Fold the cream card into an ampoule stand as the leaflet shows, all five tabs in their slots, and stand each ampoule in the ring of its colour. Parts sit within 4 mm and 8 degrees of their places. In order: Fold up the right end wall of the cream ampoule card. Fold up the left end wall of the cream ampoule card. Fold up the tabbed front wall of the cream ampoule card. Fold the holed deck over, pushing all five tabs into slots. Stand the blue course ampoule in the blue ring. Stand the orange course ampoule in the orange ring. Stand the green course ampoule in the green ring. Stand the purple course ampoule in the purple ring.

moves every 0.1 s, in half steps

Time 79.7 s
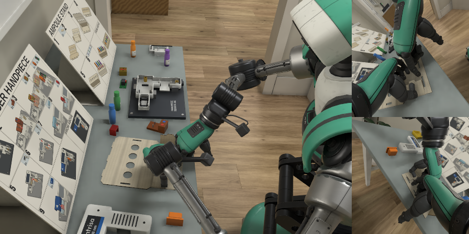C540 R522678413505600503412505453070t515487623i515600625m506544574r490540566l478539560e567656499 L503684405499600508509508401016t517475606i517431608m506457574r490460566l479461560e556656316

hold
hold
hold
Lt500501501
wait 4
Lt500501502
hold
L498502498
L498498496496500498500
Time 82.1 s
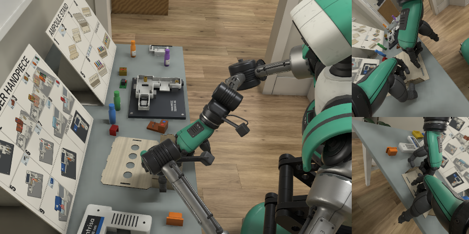C540 R522678413505600503412505453070t515487623i515600625m506544574r490540566l478539560e567656499 L502679396500600500509500400017t517476606i517431608m506457574r490460566l479461560e556651312

L497500492
hold
L498500498
hold
hold
hold
hold
hold
hold
hold
hold
hold
hold
hold
hold
hold
hold
hold
hold
hold
hold
hold
hold
Ri505492502
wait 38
Ri506492502
hold
hold
hold
hold
hold
Ri505492502
hold
hold
hold
hold
hold
Ri504492502
hold
hold
hold
hold
hold
hold
hold
hold
hold
hold
hold
hold
hold
hold
hold
hold
hold
hold
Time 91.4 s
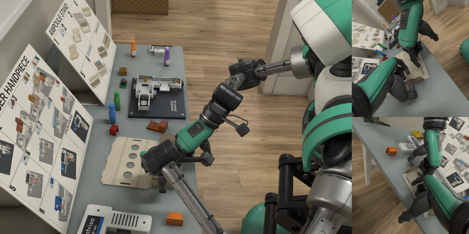C540 R522678413505600503412505453070t515487623i516600625m506544574r490540566l478539560e567656499 L502679395500600500509500400017t517476606i517431608m506457574r490460566l479461560e556651312

L498478498498500500500
L496454500496498500500
L485446509494490498500
L471458520494480498500
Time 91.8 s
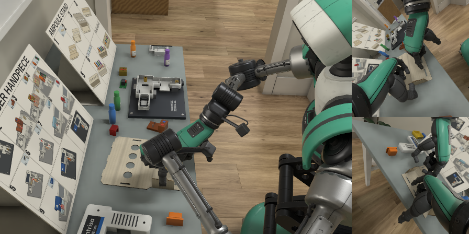C540 R522678413505600503412505453070t515487623i515600625m506544574r490540566l478539560e567656499 L501671396500600497512497401017t517476606i517431608m506457574r490460566l479461560e552649314

L456474529496470498500
L448484534498464498500
L444492536500462500500
L442498534500460500500
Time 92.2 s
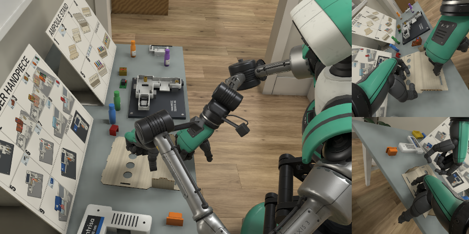C540 R522678413505600503412505453070t515487623i515600625m506544574r490540566l478539560e567656499 L492667403502600495534495406017t517476606i517431608m506457574r490460566l479461560e545650322

L442508530498460500500
L442514528498460500500
L440520526498460500500
L440520524500458500500
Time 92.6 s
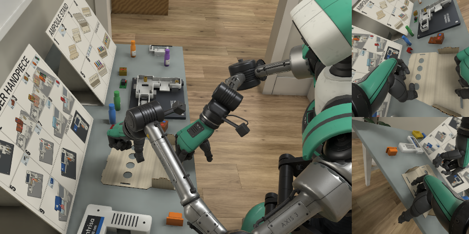C540 R522678413505600503412505453070t515487623i515600625m506544574r490540566l478539560e567656499 L482668408504600495556493418017t517476606i517431608m506457574r490460566l479461560e539651331

L439522522500458500500
L439524522498460500500
L441530522498462498500
Ri504492502 L447540522498464498500
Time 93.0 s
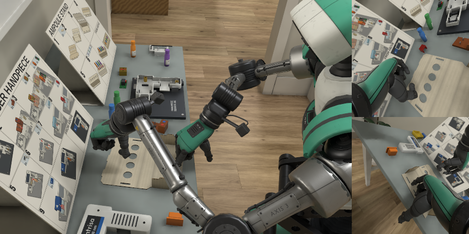C540 R522678413505600503412505453070t515487623i516600625m506544574r490540566l478539560e567656499 L468674414507600495579491440017t517476606i517431608m506457574r490460566l479461560e534652340

L463552513500476500500
L482560505500490502500
L494552498
L500536500
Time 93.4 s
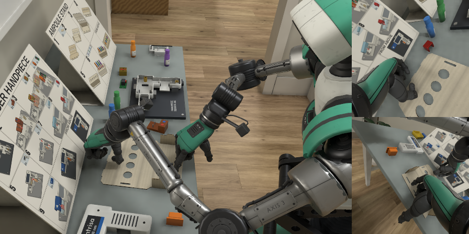C540 R522678412505600503412505453070t515487623i515600625m506544574r490540566l478539560e567656499 L464684415508600495585491449017t517476606i517431608m506457574r490460566l479461560e535655344

L500520500
hold
Li500499500
L498504498
hold
Li499499501
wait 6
Li499498501
hold
hold
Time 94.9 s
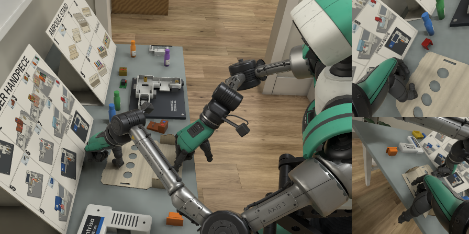C540 R522678413505600503412505453070t515487623i515600625m506544574r490540566l478539560e567656499 L464686416507600495585492448017t517476606i517431608m506457574r490460566l479461560e535656344

hold
hold
Li499498502
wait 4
R504520498 L506508496
L514510493
L518510493
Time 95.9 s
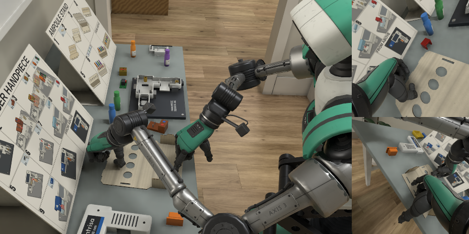C540 R522678412505600503412506453070t515487623i515600625m506544574r490540566l478539560e567656499 L465685415506600496585492448018t517476606i517429608m506457574r490460566l479461560e536656343

L518510495i500500501
L514510497e503498490
L508508497i500501500
R506520500i505492502 L504502500
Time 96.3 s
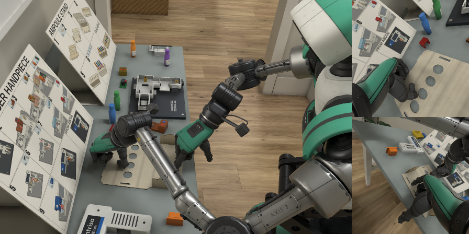C540 R522678412505600503412506453070t515487623i515599625m506544574r490540566l478539560e567656499 L467685414506600496585492449019t517476606i516427608m506457574r490460566l479461560e537656340

L504494500i500504500
L504476500i500505500
R504520500 L506456498i501505499
Ri502492502 L514442499i501505498
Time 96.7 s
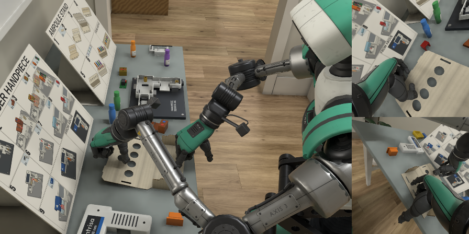C540 R522678412505600503412506453070t515487623i518599625m506544574r490540566l478539560e567656499 L468679414507600495585492449018t517476606i516428609m506457574r490460566l479461560e536654341

L524436498i501506498
R504520500i501492502 L534434496
L538436493i500501499
L536452495i500498500
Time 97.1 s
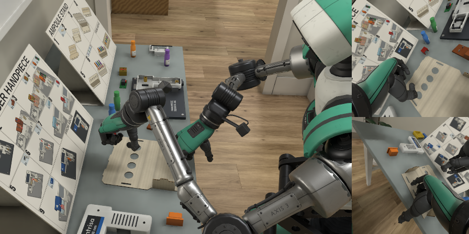C540 R522678412505600503412506452069t515487623i517599626m506544574r490540566l478539560e567656499 L476666414507600496585492449016t517475606i517433607m506457574r490460566l479461560e535651339

Ri501492501 L528470496
L500500500
Ri500492501 L472526504
Ri500492502 L456546505
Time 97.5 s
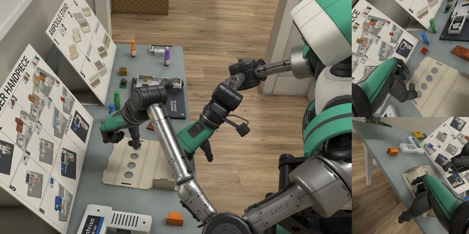C540 R522678412505600503412506452070t515487623i516599625m506544574r490540566l478539560e567656499 L474667414507600495585491448016t517476606i517431607m506457574r490460566l479461560e534651339

L456550503
Ri500492502 L468542502
L478528502500500500500
L478512502498500496500
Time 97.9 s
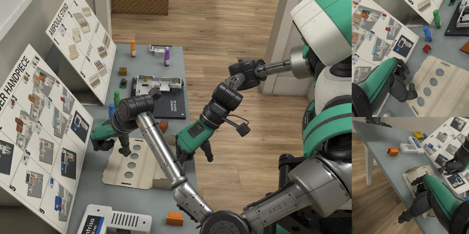C540 R522678412505600503412506452069t515487623i516599626m506544574r490540566l478539560e567656499 L469674414508600495585490448016t517476606i517431607m506457574r490460566l479461560e534652341

R502516506 L474500504495500492500t500502500i500497500
R503500520505508492500 L480496503495502490500
R504478534505518492500 L490496499495506492500t500503500
R497458542504524496500 L496496496497506492500t499504500i499497500
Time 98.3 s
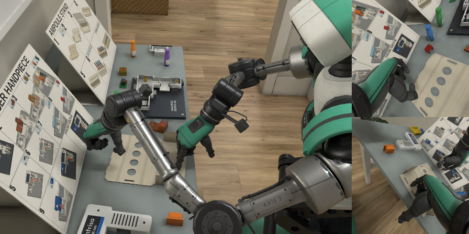C540 R523677415508600504410509457067t515487623i516593627m506544574r490540566l478539560e567656500 L465674414514599492583484447020t517477606i517428607m506457574r490460566l479461560e531650346

R485450541500526502500i499506499 L500494498497506492500
R456464535499528510500i499512497 L498496498497506492500t499505500i499495500
R430480529497530518500i499512497e494484506 L498498498497508492500t500502500i500497500
R416488526496530522500e494486504 L498500496497508492500t499505502i499495502
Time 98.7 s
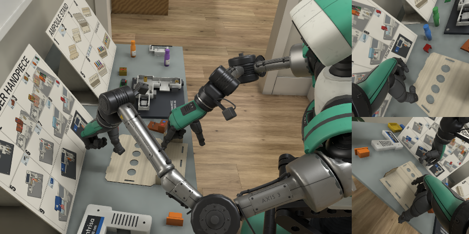C540 R512669423499600501402500478072t515487623i515604624m506544574r490540566l478539560e566653502 L465673414520597489579478443027t516482606i516424608m506457574r490460566l479461560e530648348

R418492526496530524500 L498498496497506492500t500502501i500498500
R433508521496524526500 L498496498497506492500t499505505i499495506
R455524515496518526500 L498496498497506492500i499497504
R478538508497508520500 L498498498497506492500t499505506i499495507
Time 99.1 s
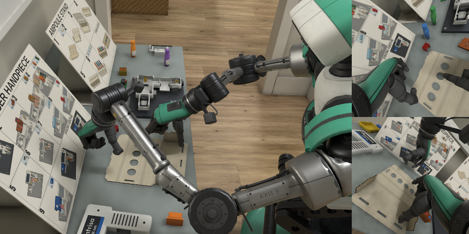C540 R499671427482598499402482494073t515487623i515605624m506544574r490540566l478539560e567653503 L465672413524596486575472440035t515488611i515418613m506457574r490460566l479461560e528646350

R494542502 L498496498498506494500t500503504i500498503
R502538498500500504500 L498498498498504496500t500503505i500497504
R502530500 L498500498498502498500
R502516500
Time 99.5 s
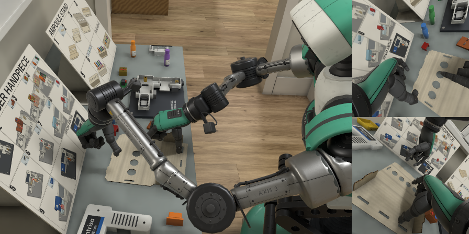C540 R499676427479598499402479494073t515487623i515605624m506544574r490540566l478539560e570656503 L464671413527595484573469439040t515491617i515415617m506457574r490460566l479461560e527644352

L500500500
Rt501501500
hold
hold
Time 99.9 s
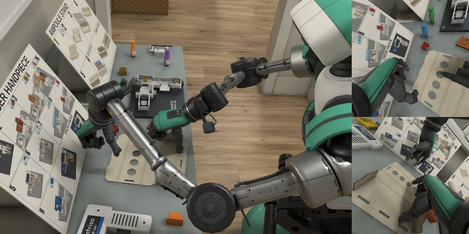C540 R499677427481598499402481494073t515487623i515605624m506544574r490540566l478539560e569656503 L464671413527595484573469439040t515491617i515415618m506457574r490460566l479461560e527644352

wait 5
Rt502502500
hold
hold
Rt502504501
hold
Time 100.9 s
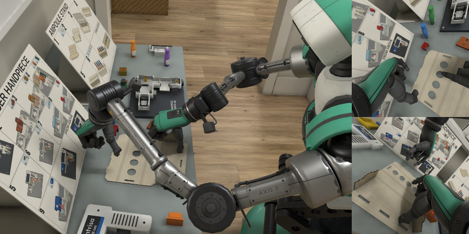C540 R499677427481598499402481494072t515488622i515605624m506544574r490540566l478539560e569656503 L464671413526595484573469439040t515491617i515415618m506457574r490460566l479461560e527644352

hold
hold
Rt503504501
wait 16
Rt503503501
hold
hold
hold
Rt504504501
hold
hold
hold
hold
hold
hold
Rt503503501
hold
hold
hold
hold
hold
Rt503504500
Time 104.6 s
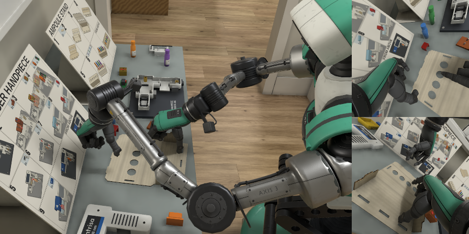C540 R499677427481598499402481494072t515488623i515605624m506544574r490540566l478539560e569656503 L464671413526595484573469439040t515491617i515415618m506457574r490460566l479461560e527644352

hold
hold
Rt505504501
hold
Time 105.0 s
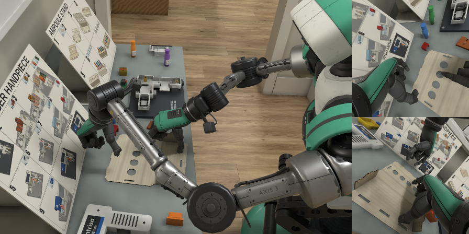C540 R499677427481598499402481494072t515488622i515605624m506544574r490540566l478539560e569656503 L464671413526595484573469439040t515491617i515415618m506457574r490460566l479461560e527644352

Rt504504501
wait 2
R496514496 L498504500t500499500i500501500
R493514492 L498506500502498502500t500495500i500506500m500500499r500500499l500500499
R489512491 L498506500502496506500t500499497i500502497m500500501r500499500
R489512489 L498506500502496506500t500497500i500504500m500499500
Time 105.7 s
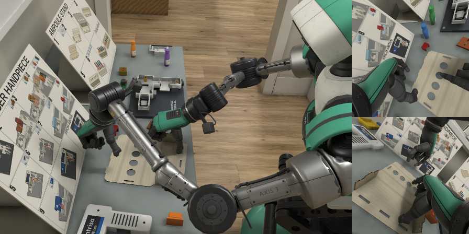C540 R498677426481598499402481494072t515488622i515605624m506544574r490540566l478539560e569656502 L464672413525596485574471439035t515488617i515419617m506457574r490460566l478461559e528645351

R491512491 L500508500502496506500t501489498i502510498m500500498r500500498l501500498
R496512494 L500508502505494508500t501498494i501502493m500499500r500501500l501500500
R496508496 L498508502505494508500t500500492m500500501
R498504498 L498508502502496506500t500503493i500497493r500500501
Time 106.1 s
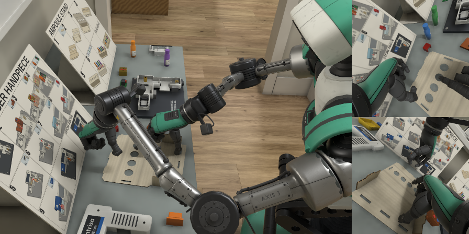C540 R497677425481598499402481494072t515488622i515605624m506544574r490540566l478539560e568656501 L464673413521597488577476441028t516483612i516424612m506456573r490460565l479461559e529647349

R498498498 L498508502502496506500t500499496i500501497l500500501
R500488500e496492504 L500508502503494508500t500497500i500504498m500500499l499500500
R504468498500500502500e490484503 L500508500503494508500t501498499i500501500m500501500l500500501
R514450497500496498500t498499501e488478501 L500506502505494508500t500498499i500502500l501500500
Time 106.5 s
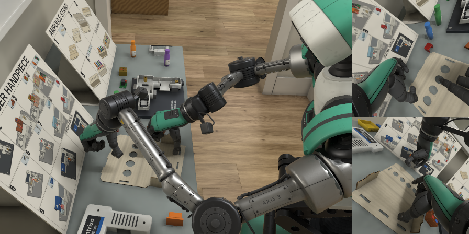C540 R497674425480598499402480494068t519492623i515605624m506544574r490540566l478539560e567655501 L464675414516598491581482444027t516483608i516424607m506456574r490460566l478461559e531649347

R541460491501488488500t497497501 L500506502505496508500t501492497i501508498m500500498r500500498l501500498
R567480489505480480500 L500508502503496508500t500498499i500505500m500499500r500500501l501500500
R581496486506476473500t498498500 L500512502502494506500t500499500i500501500r500500501l500500501
R583500486506474471500 L500510502502494506500t501496499i501504499m500500499r500499499l500500499
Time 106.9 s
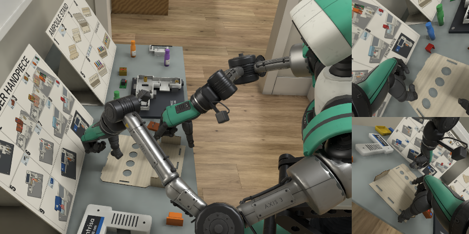C540 R509668423492600500402492482071t516489623i515605624m506544574r490540566l478539560e566653502 L463677414511599494584487447021t516479606i517429607m506456574r490460566l479461559e533651345

R581504486506474471500 L500512502502496506500t500501501i500501501m500500501r500499500l499500500e505504488
R575508487506476473500 L500512502502498506500t501499501i500500501
R551526490503484482500e506506502 L500516500t501494499i501505499m500500499r500500499l500500499
R524540494 L500520500t501499500i500500501m500501500r500501500l501500501
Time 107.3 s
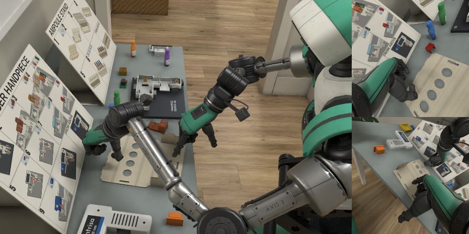C540 R523670420508600503406508468072t515488623i515605624m506544574r490540566l478539560e567654502 L463679415508600495585491448019t517478607i517430608m506456574r490459566l478461559e534652343

R508540499500498496500 L500520500500498500500t500497499i500503499l501500500
R504530500 L500520500t500502501i499497501m500500501l500500501
R502520500 L500518500
R504518500 L500518500
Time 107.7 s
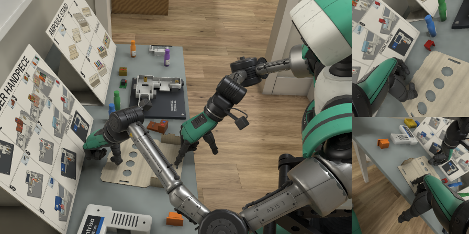C540 R525678420510599503407511466072t515488623i515605624m506544574r490540566l478539560e569656503 L463683415508600495585491449016t517475606i517431607m506457574r490460566l479461559e535654343

R504516500 L502514500
R504516500 L500512500
R504518500 L500510500
R502520502 L498508500
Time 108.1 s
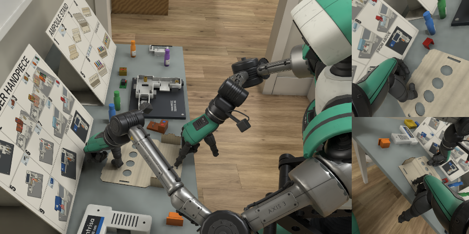C540 R526679420508600502406508466073t515488623i514607623m506544574r490540566l478539560e570657504 L463686415507600495585491449017t517475606i517431607m506456574r490460566l478461559e535655343

Ri502498501
R500518502
hold
Ri503497502
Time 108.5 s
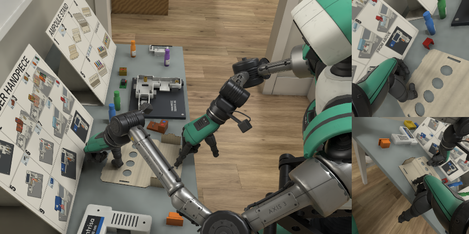C540 R526679420507600502406507466073t515488623i514608623m506544574r490540566l478539560e571657504 L463686415507600496586492449017t517476606i517431607m506456574r490460566l478461559e535655343

Ri503496502 Li500499501
hold
Ri503496502 Lt499501500
hold
Ri504495502
hold
L500506500t500499500i499498502
R502520500 L503506508500506498500
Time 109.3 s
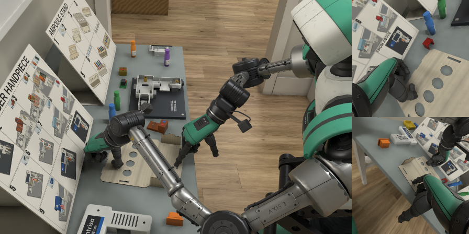C540 R526679420506600502406506466073t515488623i515607623m506544574r490540566l478539560e571658504 L463686415507600496586492449018t516476606i517431607m506456574r490460566l478461559e535655343

Ri504494503 L505508514500510498500
R502522500 L509510513
Ri504493503 L514510505
L518508499
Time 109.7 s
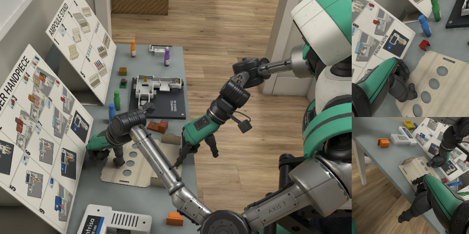C540 R526679420506600501406506467072t515488623i515606623m506544574r490540566l478539560e571658504 L465686417506600496583492445017t516476606i517430608m506456574r490460566l478461559e535655343

R502520500 L518508497
hold
Ri503493503 L506510498i500501501
L504510500
Li500503501
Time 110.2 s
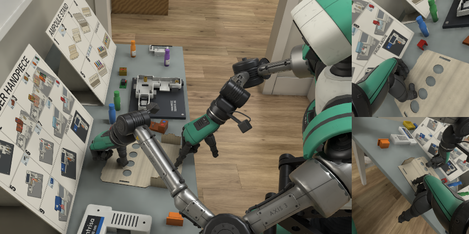C540 R526679420505600501406505466072t515488623i515606623m506544574r490540566l478539560e571658504 L467685417506600496583492445019t516476606i516427609m506456574r490460566l478461559e536656342

L504510500498502498500i500504500
Li501505500
Li501506500
hold
Li501507499
Li501507499
Ri503492503 L504510500i501508499
L504506500i501508499
L504500500i501509498
L506494498
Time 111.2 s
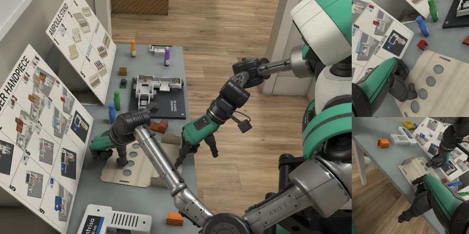C540 R525679420505600501406505466072t515488623i515605624m506544574r490540566l478539560e571658504 L467685417506600495583492445018t516475606i516428609m506456574r490460566l478461559e536655342

L506488500
L508474499i502509497
L510460501i502510496
L518446499
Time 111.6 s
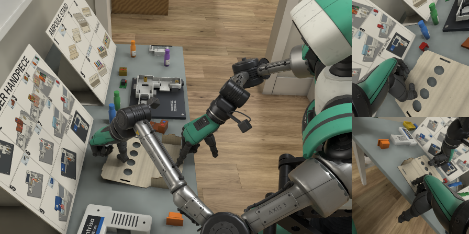C540 R525679420505600501406505466071t515488623i516604624m506544574r490540566l478539560e571658504 L468680416507600495583492445018t516475606i516428609m506456574r490460566l478461559e535654342

Ri502495502 L528440498i502510495
L538438495
Ri501496501 L544444495i502509496
Ri501497501 L544458495
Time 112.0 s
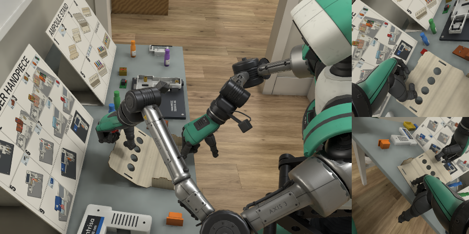C540 R526679420505600501406505466071t515488623i517603625m506544574r490540566l478539560e571658504 L474667416506600496583493445016t516475606i517431606m506456574r490460566l478461559e534651340

L538472495
Ri500498501 L522484496i500502500
Li499495503
Ri500498501 Li498493503
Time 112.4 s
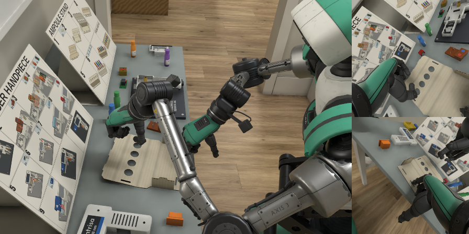C540 R526679420506600501406506466071t515488623i516604624m506544574r490540566l478539560e571658504 L479662415507600495583492445013t516475606i518437605m506456574r490460566l478461559e534650339

hold
hold
Ri500498500 Li500499500
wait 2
Ri500499500
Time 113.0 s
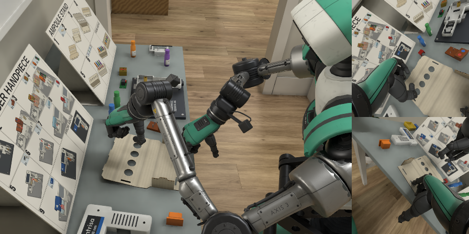C540 R526679420506600501406506465071t515488623i516604624m506544574r490540566l478539560e571658504 L479662415507600495583491445017t516475606i517431608m506456574r490460566l478461559e534650339

hold
Ri500500499 L496504500
hold
Ri500501499
hold
Ri500502499
Ri500503498
hold
Ri500504498
Ri500505498
hold
Ri500505497
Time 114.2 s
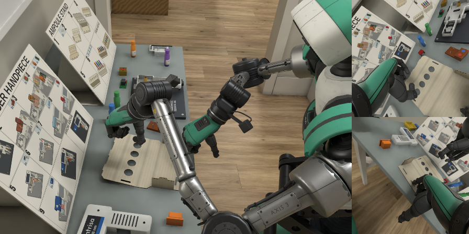C540 R526679420506600501406506465072t515488623i515606623m506544574r490540566l478539560e571658504 L479662415507600495583491445017t516475606i517431608m506456574r490460566l478461559e534650339

Ri500505497
Lt501501500
R496516504i500505497 L494502500t501502500i500498500
R494512504 L490502501498502496500t500501500i500499500
R494494502505504492500i500506497 L484502501498504494500t499504500i499496500
R494472500i500506497 L480502499498506494500t500502500i500499500
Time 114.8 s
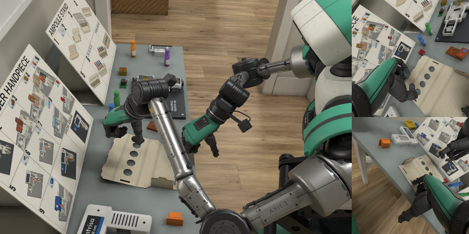C540 R526679420508600502406508466073t515488623i515607623m506544574r490540566l478539560e570657504 L477662415509599494582489444019t517477606i517429608m506456574r490460566l478461559e533649341

R482454501502510498500 L480502499498506494500t499505500i499495500
R465450509498516506500i500501500 L480500499498508494500t500503500i500499500
R445462518497522514500i500498501 L482500499497508492500t499505501i499494500
R430478525497526518500e490482505 L480502499497506492500t500502501i500499500
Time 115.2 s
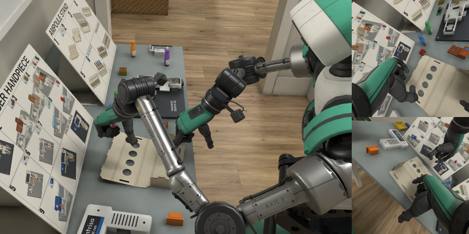C540 R519670422504600501403504476073t515488623i515608623m506544574r490540566l478539560e567654501 L473663415514599492578484440026t516482607i516425608m506456574r490460566l478461559e531647344

R422488526498528522500 L478502500498506494500t499505504i499494504
R420492528498528524500 L480502499500506494500t500503502i500498502
R435504523498524524500 L480502501498506494500t499505504i499495504
R461526515498516524500 L480506501497506492500t499504504i499497503
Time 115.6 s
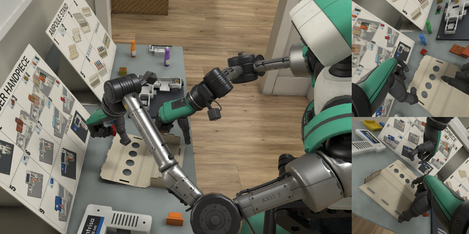C540 R503668427489599500401489495072t515488623i515606624m506544574r490540566l478539560e566652502 L469663415518598490575479437033t516487610i516420611m506456574r490460566l478461559e529645347

R484540507497508520500 L480514501495506490500t499504506i499495507
R496542502 L482526501493506490500
R500534500 L486534501493504492500
R500528500500500502500 L492536501493502492500t500501501
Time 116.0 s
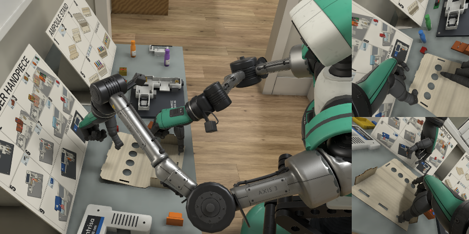C540 R500676428480598499402480499072t515488623i515606624m506544574r490540566l478539560e569656503 L465668415524596485571472435040t515491616i515415618m506456574r490460566l478461559e527643352

R502520500 L496526500t500501501
L498512500498500498500
hold
hold
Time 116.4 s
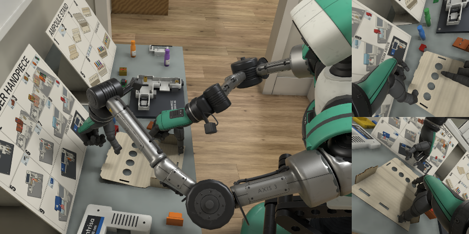C540 R500676428480598499402480499072t515488623i515606624m506544574r490540566l478539560e570657503 L465671415526595483570469436040t515491617i515415618m506456574r490460566l478461559e527644354

R502514500t501499500
hold
hold
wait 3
Rt502498499
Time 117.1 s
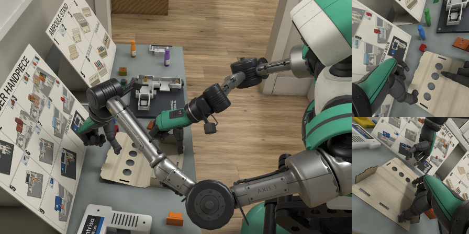C540 R500677428480598499402480499072t514489623i515606624m506544574r490540566l478539560e569657503 L465671415526595483570469436040t515491617i515415618m506456574r490460566l478461559e527644353

L502498500
hold
hold
hold
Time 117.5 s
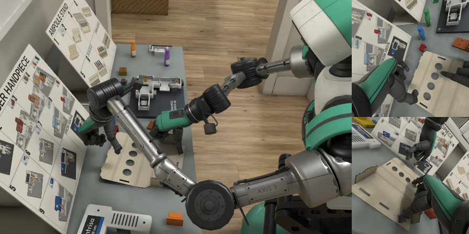C540 R500677428480598499402480498072t515489623i515606624m506544574r490540566l478539560e570657503 L465671415526595483570469436040t515491617i515415618m506456574r490460566l478461559e527644353

R502514500 L500518498498498498500
L502536498
Rt502497499 L506544498498498496500
L510536497498498496500
